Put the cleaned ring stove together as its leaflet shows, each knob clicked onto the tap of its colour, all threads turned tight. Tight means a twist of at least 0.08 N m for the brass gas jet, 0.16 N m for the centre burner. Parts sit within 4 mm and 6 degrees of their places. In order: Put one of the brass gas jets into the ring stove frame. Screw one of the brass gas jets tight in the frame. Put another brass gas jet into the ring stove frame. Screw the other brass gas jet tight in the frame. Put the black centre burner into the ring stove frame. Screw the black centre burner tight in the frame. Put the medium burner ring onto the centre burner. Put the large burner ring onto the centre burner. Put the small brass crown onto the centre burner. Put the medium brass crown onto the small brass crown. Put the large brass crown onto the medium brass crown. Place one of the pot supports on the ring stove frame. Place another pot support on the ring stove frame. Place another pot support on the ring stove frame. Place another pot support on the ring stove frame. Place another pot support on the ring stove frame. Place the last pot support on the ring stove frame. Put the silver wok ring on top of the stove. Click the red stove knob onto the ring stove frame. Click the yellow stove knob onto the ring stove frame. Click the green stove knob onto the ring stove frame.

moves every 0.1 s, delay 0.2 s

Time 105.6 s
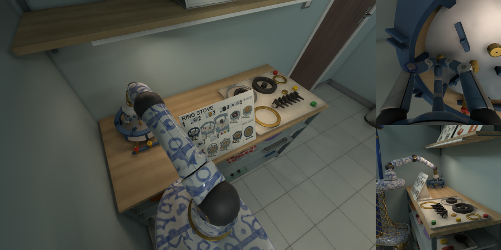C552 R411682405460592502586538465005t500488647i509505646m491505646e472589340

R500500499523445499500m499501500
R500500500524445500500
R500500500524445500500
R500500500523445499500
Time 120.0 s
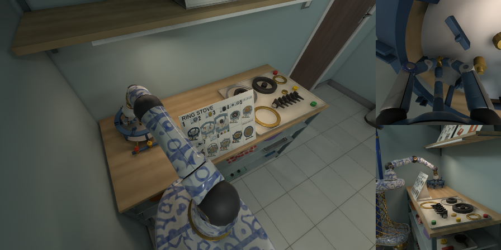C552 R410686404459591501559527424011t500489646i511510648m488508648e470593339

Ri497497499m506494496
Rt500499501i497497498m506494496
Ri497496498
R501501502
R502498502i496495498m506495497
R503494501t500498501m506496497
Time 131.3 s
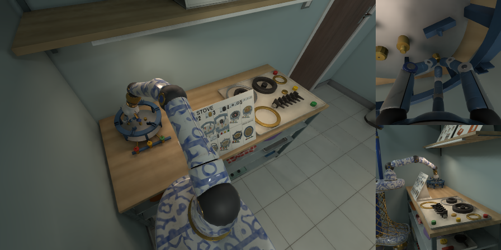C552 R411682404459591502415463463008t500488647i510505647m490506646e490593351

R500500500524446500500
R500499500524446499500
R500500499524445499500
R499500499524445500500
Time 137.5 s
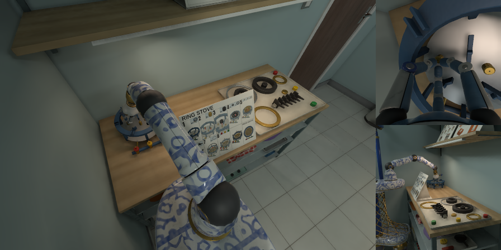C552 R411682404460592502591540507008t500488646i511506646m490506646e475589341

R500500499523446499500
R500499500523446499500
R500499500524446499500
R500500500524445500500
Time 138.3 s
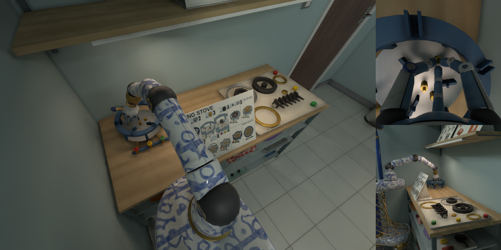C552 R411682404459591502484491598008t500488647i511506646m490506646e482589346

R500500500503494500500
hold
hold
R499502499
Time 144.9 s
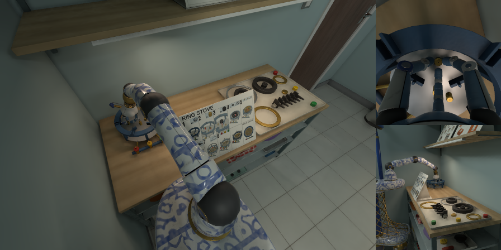C552 R410686404467594501540513591020t500481646i515509646m485509647e474595343

hold
hold
Rt500504500m504497500
R501499500500500501500
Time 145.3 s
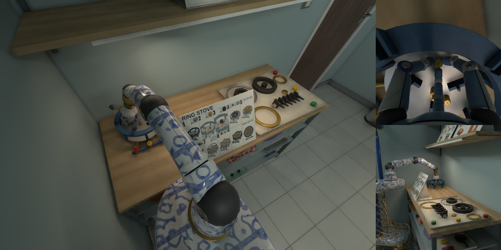C552 R410687404468595501537511592021t500481646i516509647m485509647e474596343

Rt500504500
R501499500500501500500t500507496i489493494m509495494
R500500500498506500500t500513492i481489488m517491488
R500500501497511500500t500511494i483490491m513493491
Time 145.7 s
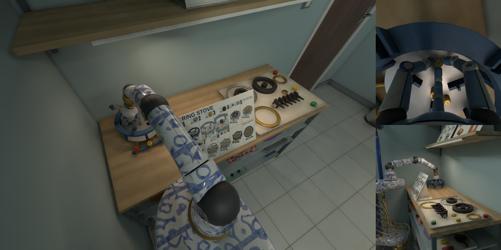C552 R410687404467595501537512592016t500484647i516509646m489506646e474595343

R500499501496513500500t500513493i482489489m514492491
R500498500495514500500t500518490i476486484m519490487
R500499500495514500500t500522487i473484480m523488483
R501499500496513501500t500524485i471483477m526487480
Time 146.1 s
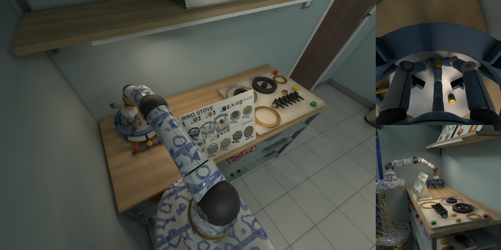C552 R410688404468595501552517584013t500484646i514508645m490505644e473596343

R501498501497509501500t500519489i477486484m520491487
Rt500521488i474484482m522490485
R500499501500501500500t500524486i471483478m524488482
Rt500526483i468482474m527487478
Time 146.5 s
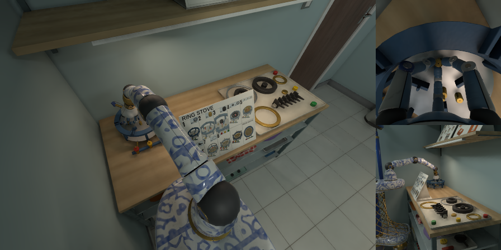C552 R410688404467594501562521575012t500484646i514508645m491504644e473596343

Rm527487479
Ri469481475
R500500500
hold
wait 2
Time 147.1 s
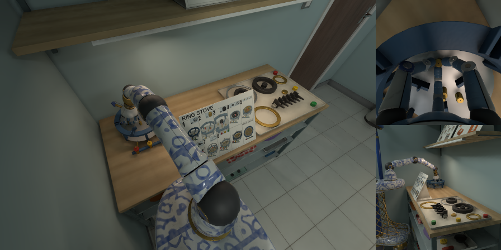C552 R410688404467595501563520575011t500485645i514508645m491505644e473595342

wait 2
Ri469481474m526487480
R500500500
Rt500524485i470481476m525488482
R500499500t500512494i484490491m513494493
R500499501500499500500t500499500i499500500m500499500
R501498501501497500500i499500500m501500500
R501497501501496500500i500500499m501500499
R502494500501497500500t500502499i499499499
R503491500
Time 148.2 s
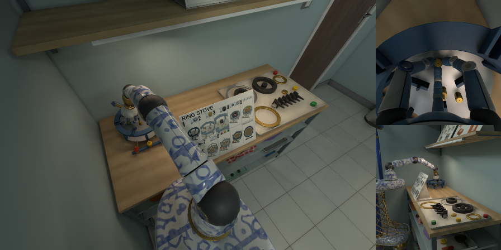C552 R410687404467595501561520577015t500482646i515509646m489505645e473595342

R502490500501499501500t500502499
R500489500501497503500t500501501i500500501m497502501
R499491500501497503500t500499501m496503502
Ri501501501m495503502
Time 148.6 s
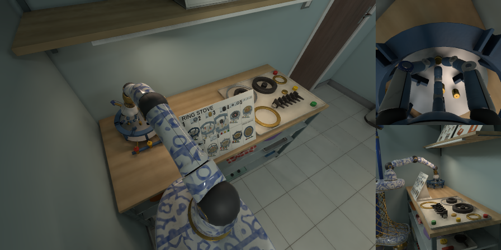C552 R411684404466594502558519579012t500484645i514508645m491505644e475591342

Rt500498501
Rm497502501
hold
hold
R501500500500500503500t500503500i498498500m502499500
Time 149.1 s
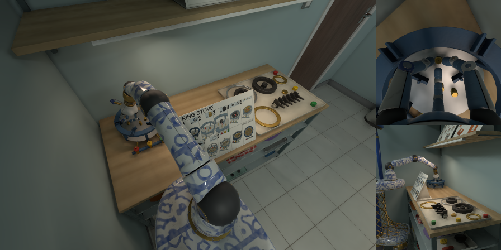C552 R411682404464593502556520580019t500483647i515509646m485508646e475590342

R502500500501497506500t500505500i496498500m504498500
R502500500509478505500t500505500i496498500
R501500499518458501500t500501500i499500500m501500500
R500500499523448499500t500506497i493496496m507496496
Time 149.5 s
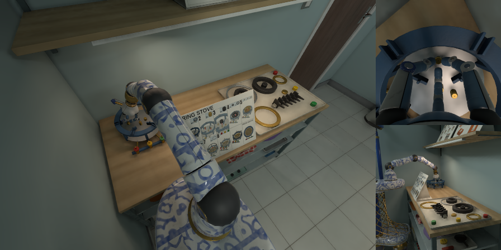C552 R411682405459591502545519587012t500487647i512507646m488507646e478589344

R500499500523446499500t500501500i499499500m501499500
R500500500523445500500t500504498i495497498m504497498
R500500500524445500500t500507497i492495496m508495496
R500500500524445500500t500511494i487492492m513492492
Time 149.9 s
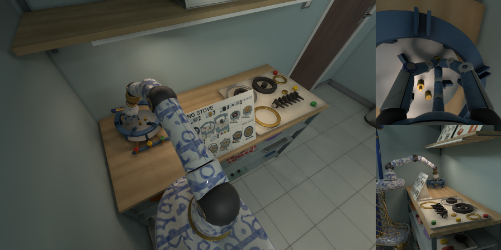C552 R411682404459591501472486595005t500489646i509505645m491505645e482589346

R499499499524446499500t500497502i503502502m497502502
R500500500524446499500
R500500500524446499500
R500499500524445500500t500498501
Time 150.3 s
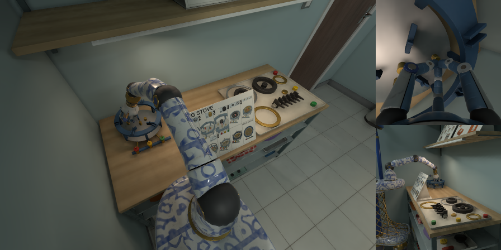C552 R411682404459591502416462538003t500490646i508505645m491505645e486590349

R500499499523446500500
R500500499524445499500
R500500500524445499500
R499500500524445500500
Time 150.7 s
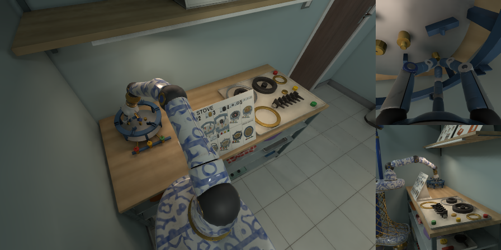C552 R411682404459591501418464455007t500488647i510506646m490506646e490593351

R500500500524446500500
R500499499524446500500
R500499499524446500500
R499499500524446500500
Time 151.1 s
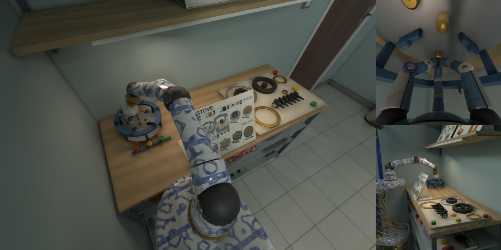C552 R411682404459591501477491403007t500488647i510506646m490506646e493595353

R500500500523450500500
R500500500515468500500
R500500500506487500500
hold
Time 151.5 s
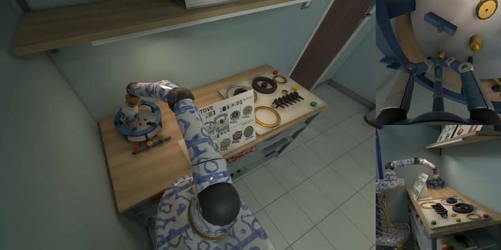C552 R411682404459591502541520411007t500488647i510506646m490506646e496598355

hold
hold
R499504500
R498509500
R497511500
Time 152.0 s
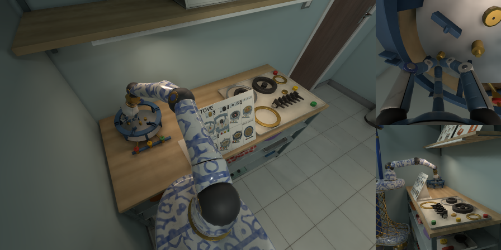C552 R411683404459591502543521412007t500488647i510506646m490506646e496599355

R497508500498504500500
R498506500491521500500i503501502
R498503500483539500500i505502503
R498502499478548500500i506502504
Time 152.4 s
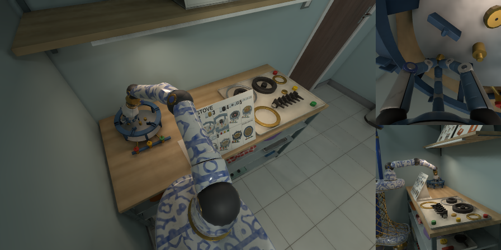C552 R410685405459591502532516407005t500488647i506504643m490506646e494600355

R499502499477551501500i507504505
R499503499477552501500i508506506
R500503499477552500500i509507506
R500503499476552500500i511509507
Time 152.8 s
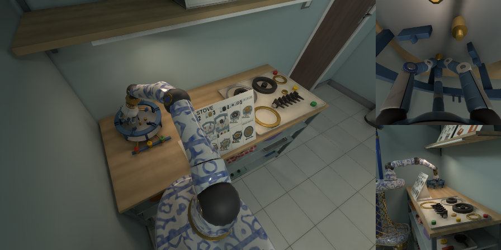C552 R410685405459591502464486408004t500488647i506501643m490506646e491597353

R499503498476552500500i512509507
R499503498476552501500i514509507
R498504497477551501500i514508507
R499504497477551500500i514507506
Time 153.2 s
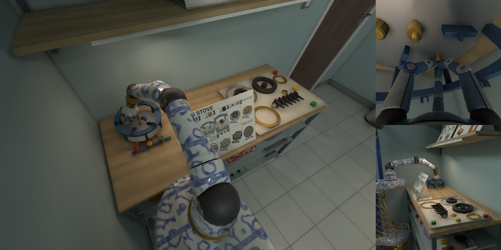C552 R410685405459591502414462465006t500488647i507506646m490506646e488595351

R498503498476552500500i514506505
R498503498476552500500i513504504
R498501499477552501500t500501499i497497498
R499501499478552501500t500502499i491495496
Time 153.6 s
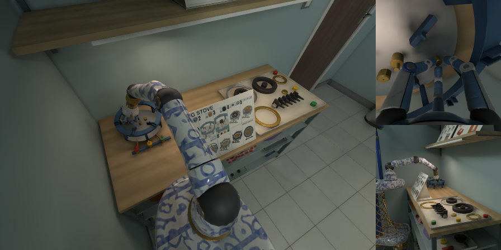C552 R410685405460592501417463542017t500486647i520512651m490507646e485594349

R499502499478552501500i491495496m499498501
R499502500477552501500t500504499m499497501
R498502500477552501500t500504498
R498501500477552500500t500504498m501496499
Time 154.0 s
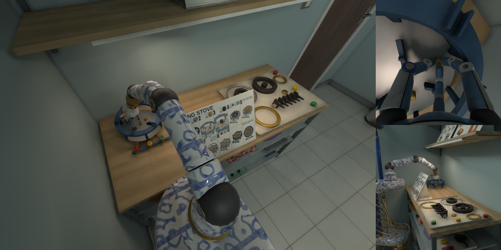C552 R410686405459591502471485595012t500486647i512507647m488508647e481592347

R498501500477552500500t500505498i499500500
R498502501477552501500i498500500
R499502501478552501500m503496499
R499503500478552500500t500503499i498502500
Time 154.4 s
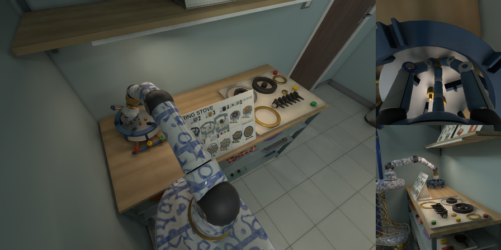C552 R410686405459591501542518589010t500488646i512505647m487508648e477593345

R499503500477552500500i497503500m504495498
R499502500477552501500
R498502499478552501500i496503499m504494497
R498502499478552501500t500501500
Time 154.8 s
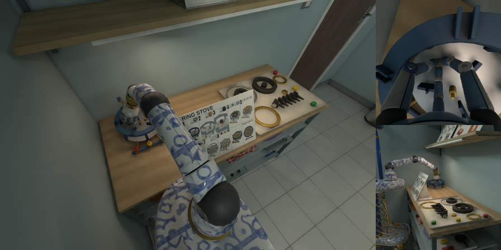C552 R410686405459591501588539529009t500490646i512507647m489508648e474593343

R497501500478552501500t500500499m503492497
R498501501477552500500t500499501i497499499
R497502501479549500500i497499499m503491497
R497502500486532501500t500499501
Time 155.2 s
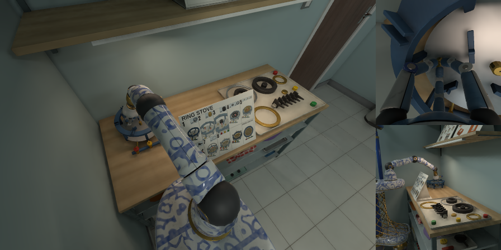C552 R410687405459591501580536452010t500490645i511508647m490510647e471593341

Rt500498501i496498498m503489496
R499503501499503500500m503489496
Rt500497501i494499497m503488495
R498503502i494499497m504489496
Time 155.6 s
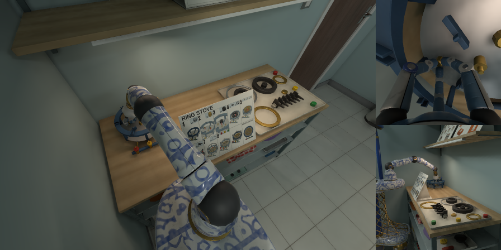C552 R410686404459591501562529427010t500489646i513507647m489508647e470593340

Rm505491496
Rt500497502i493498497m504495498
Ri494498497m504497497
Rt500497501i497499498m502501499
R499502501t500495501i501500500m499504501
R501499501t500493501i503501500m496506502
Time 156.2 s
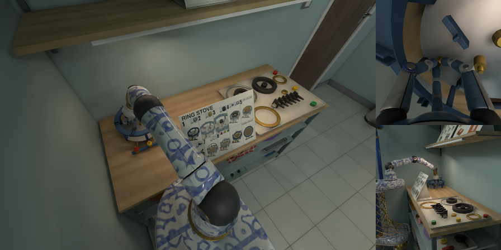C552 R409686405459591501562529427009t500489646i512508647m488502645e470593340

R502495501t500493501i503501500m496506502
R503490500500500497500t500496500i503501500m496507502
R502488499501497494500t500499500m498504501
R500492499507481495500i501500500m500502500
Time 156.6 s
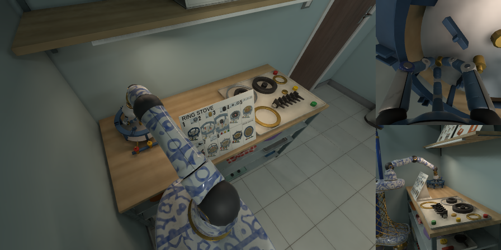C552 R410684405460592502562528427019t500482647i515509647m485507647e470592339

R500497499514463498500
R501500500517454499500
R500500499518452499500
R499500500518452500500
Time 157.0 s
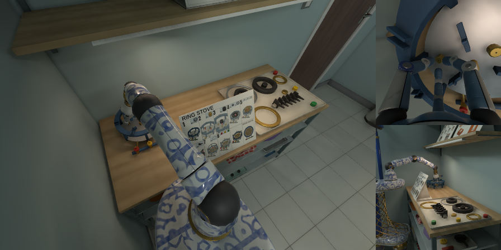C552 R411682404464593501587534465020t500482647i516509647m484509647e470591339

R500500500517452500500
R500499500517453500500
R500500499518453500500
R500500499518452500500
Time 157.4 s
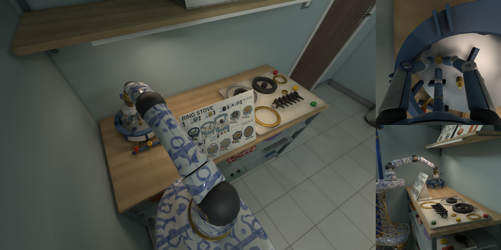C552 R411682404464593501587533537020t500482647i516509647m484509647e473591341

R500499500517455499500
R500499500510472500500
R500499500504489500500
hold
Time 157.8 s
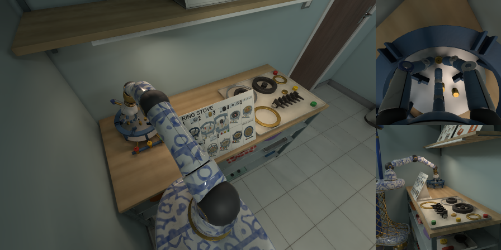C552 R411682404464593501551518584020t500482647i516509647m485509647e476590343

hold
hold
R499506500501496499500
R498512501503492498500
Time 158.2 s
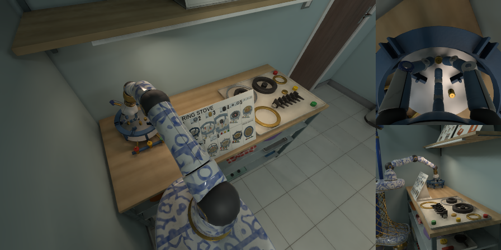C552 R411682404464593501550518585020t500482647i516509647m484509647e475590343

R497514501504490498500
R498510500504490498500
R499505500502493499500
R500502500
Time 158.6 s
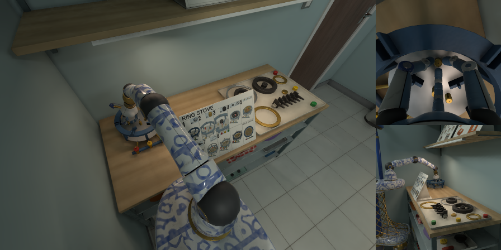C552 R410687404467594501539512591020t500482647i516509647m485509647e474595343

hold
hold
Rt500503500m503498500
R500499500t500505498i494496497m506496497
Rt500512494i484491491m515491491
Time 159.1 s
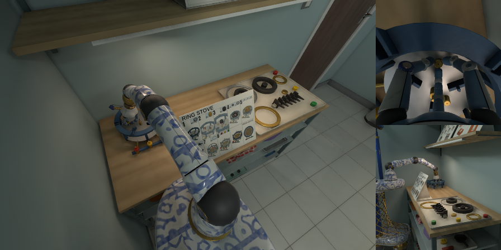C552 R410688405467594501536512592020t500482647i516509647m485509647e474596343

R500499500500501499500t500513493i483490490m515491490
R500499500498506500500t500514493i481489489m516491490
R500499500497511500500t500516491i479488486m518490488
R500499500496514500500t500518490i477487485m520489487
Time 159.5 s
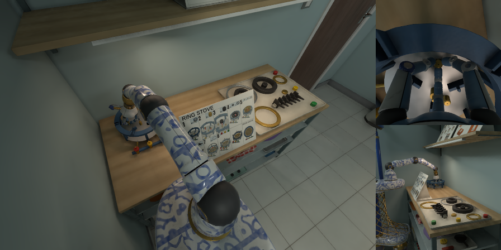C552 R410688404468595501539513591014t500485646i514508646m489507645e474596343

R500498500495514500500m519489488
R500498500495514501500i476486484m519488487
R500498501496513501500t500521487i473484480m520485484
R500498501498509500500t500524485i470484477m522484482
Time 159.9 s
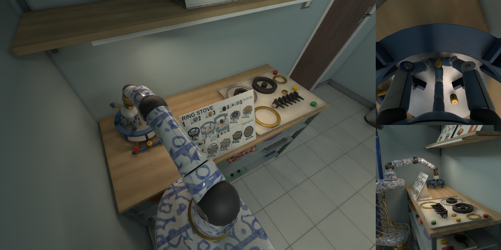C552 R410688404468595501556519581013t500485646i514507646m491507644e473596343

R499498501499505500500i469483476m522483481
Rm522483482
Ri470484477m521483482
hold
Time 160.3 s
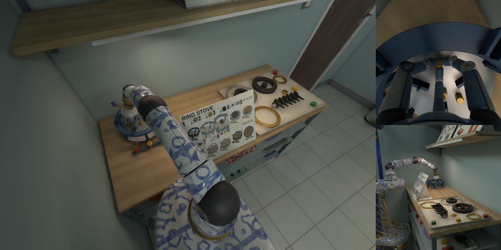C552 R410688404468595501563521575012t500485646i514507646m492507644e473596342

hold
R500500500500500500500
Rm520482483
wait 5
Rt501524485m519482484
R500500500500500500500t501518490i477488485m515488489
R500499501500499500500t500505498i493496497m504496498
R500498501500498501500t500499500i501500500m499500500
R500496501501497501500
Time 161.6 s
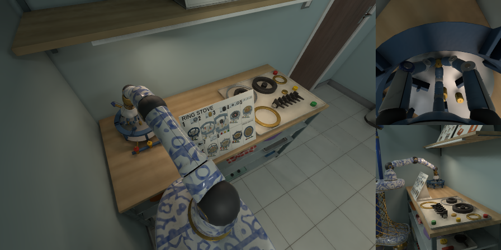C552 R410688404468595501562520576013t500484646i514507646m491507644e473596342

R500495501501497500500m501500499
R502493500501498500500
R503491500t500502499i499500500
R502489499501498502500i499500500
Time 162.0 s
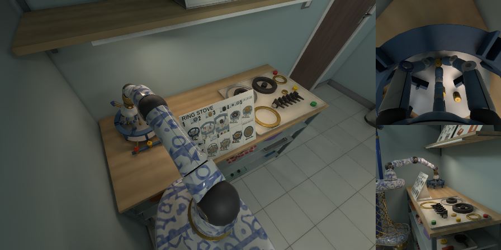C552 R410686404468595501559519578015t500483646i515507646m490508644e473595342

R500489499501497503500t500500501m498500501
R500493500501497503500t500499501i500501501m496501502
Rm495501502
R500500500500500500500t500499500m496501502
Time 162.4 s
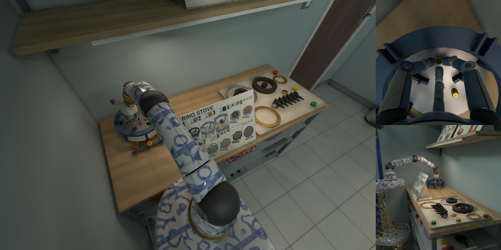C552 R410682404464593502556520580015t500484646i515507646m490508645e475590342

Rt500499500m497501501
hold
hold
R500506500503491499500
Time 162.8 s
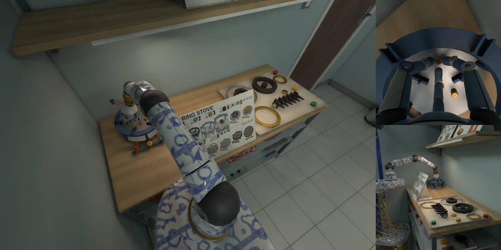C552 R410682404464593502556520580018t500483646i515508647m486509646e475590342

R499512500505483498500
R498514500506483498500
R498510500504488498500
R499505500502493499500
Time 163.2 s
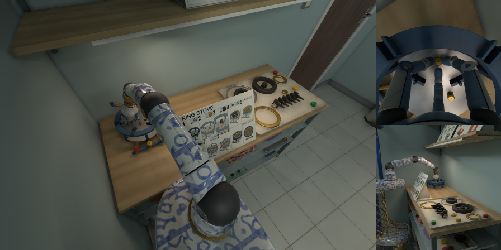C552 R410686404466594501542514590019t500482646i515508647m485509646e475594343

Ri500501500
hold
hold
R500500500i496498500m503497500
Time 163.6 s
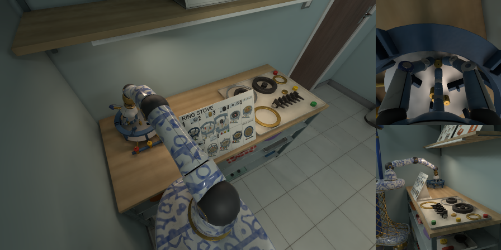C552 R410687405467594501536512592020t500482647i515509647m485509646e474596343

R500500500501500499500t500509496i488493494m510494495
Rt500515493i481489489m517490490
R500500499500501500500t500514493i483490489
R500500499498506500500t500514493i482489488m516490490
R500499500496511500500t500516492i479487486m517489488
